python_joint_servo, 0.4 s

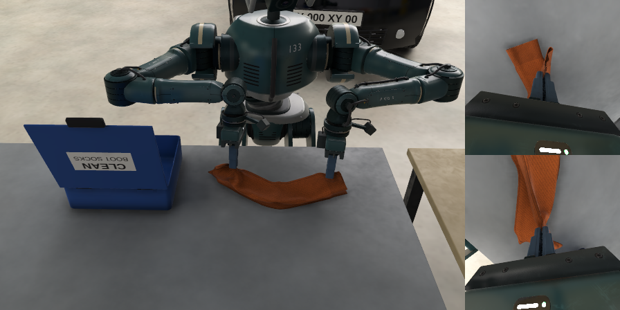R joints 93 39 -89 126 -96 92 7, 371 -112 79, 17 -2 -99, 97 -16 17, 3. L joints 95 46 -91 120 86 -86 -25, 411 149 80, 15 -4 -99, 97 -16 15, 3. Torso joints 307. Base. Camera 1330 -73 831, -80 -3 -60, -3 100 -1
right.servo_j([1.623, 0.675, -1.545, 2.201, -1.671, 1.603, 0.116])
right.gripper.move(0.003)
left.servo_j([1.650, 0.809, -1.580, 2.100, 1.508, -1.507, -0.441])
left.gripper.move(0.003)
torso.move(0.307)
base.move(0.000, 0.000, 0.000)

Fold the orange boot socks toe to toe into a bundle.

right.servo_j([1.557, 0.646, -1.650, 2.342, -1.835, 1.568, 0.296])
right.gripper.move(0.000)
left.servo_j([1.564, 0.887, -1.642, 2.284, 1.339, -1.442, -0.318])
left.gripper.move(0.000)
torso.move(0.308)
